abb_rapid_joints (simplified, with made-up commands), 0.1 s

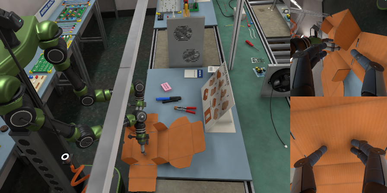R joints -37 25 60 -34 -105 -56, 517 28 20, 7 1 -100, -2 100 1, 60, tips 0 -39 146, 12 39 146, -12 38 147. L joints 20 5 88 24 -100 -106, 472 189 88, 2 -91 -42, -1 42 -91, 60, tips 0 40 145, 12 -38 147, -12 -38 146. Torso joints 713. Base. Camera 751 -872 1342, -15 71 -69, 99 10 -11
T_ROB_R: MoveAbsJ [-37.0,24.5,59.8,-34.4,-104.7,-55.6], v10, fine, tool0;
T_ROB_R: g_MoveTo 60.1;
T_ROB_R: Set_thumb [0.0,-38.7,145.7];
T_ROB_R: Set_index [11.5,38.8,146.3];
T_ROB_R: Set_middle [-11.5,38.2,146.8];
T_ROB_L: MoveAbsJ [19.9,4.9,87.6,24.0,-100.1,-106.1], v10, fine, tool0;
T_ROB_L: g_MoveTo 60.3;
T_ROB_L: Set_thumb [0.0,39.6,145.2];
T_ROB_L: Set_index [11.5,-37.7,146.8];
T_ROB_L: Set_middle [-11.5,-37.8,146.4];
Set_torso [712.9];
Set_base [0.0,0.0,0.0];

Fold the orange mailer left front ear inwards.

T_ROB_R: MoveAbsJ [-36.8,24.3,58.5,-33.4,-102.8,-54.8], v60, fine, tool0;
T_ROB_R: g_MoveTo 64.2;
T_ROB_R: Set_thumb [0.0,-36.8,146.4];
T_ROB_R: Set_index [11.5,49.8,148.3];
T_ROB_R: Set_middle [-11.5,37.7,147.1];
T_ROB_L: MoveAbsJ [22.3,-0.6,94.4,25.3,-103.8,-101.9], v300, fine, tool0;
T_ROB_L: g_MoveTo 60.5;
T_ROB_L: Set_thumb [0.0,39.3,145.2];
T_ROB_L: Set_index [11.5,-38.0,146.8];
T_ROB_L: Set_middle [-11.5,-38.0,146.7];
Set_torso [711.9];
